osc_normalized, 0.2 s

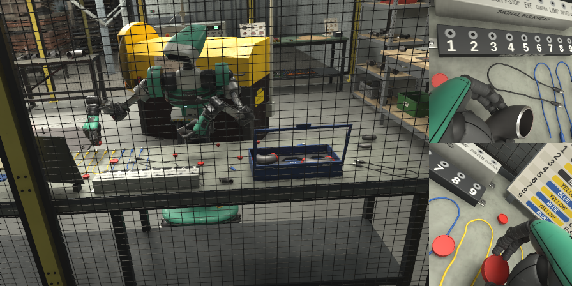R 480 -471 112, 3 4 -100, 100 -4 3, 35, tips 15 20 124, 24 70 125, 6 71 125, -9 41 58, -21 40 52. L 512 -3 151, -46 -77 -44, -77 9 64, 34, tips 13 -23 124, 22 -71 125, 6 -72 126, -10 -43 56, -22 -42 51. Base. Camera 2193 182 809, -92 -2 -40, 0 100 -6

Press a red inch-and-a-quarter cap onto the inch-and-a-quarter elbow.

[0.020, 0.330, 0.108, 0.056, -0.035, 0.082, 0.56, 0.000, 0.000, 0.000, 0.000, 0.000, 0.000, 0.000, 0.000, 0.000, -0.005, 0.010, -0.008, 0.000, 0.000, 0.000, 0.011, -0.055, -0.019, -0.072, 0.084, 0.046, 0.61, 0.011, -0.001, -0.001, 0.006, -0.002, 0.002, 0.000, 0.000, 0.000, 0.000, 0.000, 0.000, 0.000, 0.000, 0.000, 0.000, 0.000, 0.000]
